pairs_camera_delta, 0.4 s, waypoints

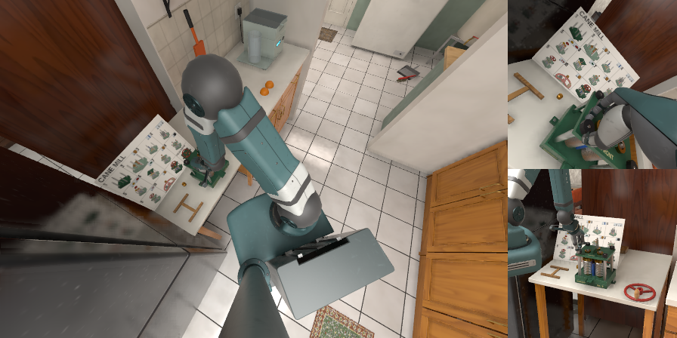R -245 9 825, 2 37 93, -87 -46 20, 10, tips 9 29 125, 21 63 126, 7 45 69. Base. Camera 929, 0 -44 -90

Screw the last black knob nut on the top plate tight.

position x=+0 y=+0 z=+0 rotation rx=+0.0 ry=+0.0 rz=+0.0 grip=+1 thumb thumb_x=+9 thumb_y=-2 thumb_z=+0 index index_x=-6 index_y=+3 index_z=+0 middle middle_x=+0 middle_y=+0 middle_z=-1 | base forward=+0 left=+0 turn_left=+0.0
